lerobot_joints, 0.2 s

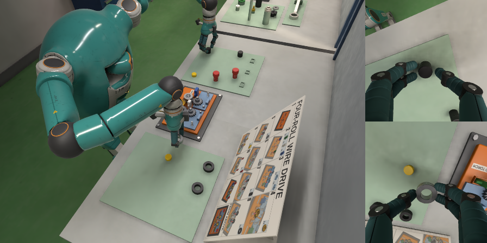R joints 98 67 -64 105 95 -93 -48, 496 -198 73, 1 1 -100, -32 95 1, 30, tips 0 -25 145, 12 22 146, -12 23 146. L joints 86 109 -74 120 -80 74 98, 383 421 30, 0 1 -100, 40 92 0, 32, tips 0 25 146, 12 -24 147, -12 -24 146. Torso joints 423. Base. Camera 768 -661 786, -31 57 -76, 91 41 -6
{"right_j1.pos": 98.5, "right_j2.pos": 67.2, "right_j3.pos": -64.2, "right_j4.pos": 104.6, "right_j5.pos": 94.9, "right_j6.pos": -93.5, "right_j7.pos": -48.4, "right_grip.pos": 24, "right_thumb_x.pos": 0.0, "right_thumb_y.pos": -24.7, "right_thumb_z.pos": 144.8, "right_index_x.pos": 11.5, "right_index_y.pos": 22.2, "right_index_z.pos": 146.2, "right_middle_x.pos": -11.5, "right_middle_y.pos": 22.8, "right_middle_z.pos": 146.0, "left_j1.pos": 86.0, "left_j2.pos": 109.2, "left_j3.pos": -74.3, "left_j4.pos": 119.8, "left_j5.pos": -80.0, "left_j6.pos": 73.6, "left_j7.pos": 97.9, "left_grip.pos": 25, "left_thumb_x.pos": 0.0, "left_thumb_y.pos": 24.8, "left_thumb_z.pos": 145.6, "left_index_x.pos": 11.5, "left_index_y.pos": -24.0, "left_index_z.pos": 147.1, "left_middle_x.pos": -11.5, "left_middle_y.pos": -23.8, "left_middle_z.pos": 146.2, "t1.pos": 422.5, "forward.pos": 0.0, "left.pos": 0.0, "turn_left.pos": 0.0}

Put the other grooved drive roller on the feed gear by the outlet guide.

{"right_j1.pos": 101.6, "right_j2.pos": 62.8, "right_j3.pos": -62.4, "right_j4.pos": 105.8, "right_j5.pos": 96.4, "right_j6.pos": -97.3, "right_j7.pos": -64.9, "right_grip.pos": 12, "right_thumb_x.pos": 0.0, "right_thumb_y.pos": -13.7, "right_thumb_z.pos": 141.4, "right_index_x.pos": 11.5, "right_index_y.pos": 13.5, "right_index_z.pos": 144.0, "right_middle_x.pos": -11.5, "right_middle_y.pos": 14.5, "right_middle_z.pos": 143.7, "left_j1.pos": 85.9, "left_j2.pos": 109.2, "left_j3.pos": -74.4, "left_j4.pos": 119.7, "left_j5.pos": -80.0, "left_j6.pos": 73.5, "left_j7.pos": 97.8, "left_grip.pos": 25, "left_thumb_x.pos": 0.0, "left_thumb_y.pos": 24.7, "left_thumb_z.pos": 145.6, "left_index_x.pos": 11.5, "left_index_y.pos": -23.9, "left_index_z.pos": 147.2, "left_middle_x.pos": -11.5, "left_middle_y.pos": -23.6, "left_middle_z.pos": 146.4, "t1.pos": 422.5, "forward.pos": 0.0, "left.pos": -0.2, "turn_left.pos": 0.0}
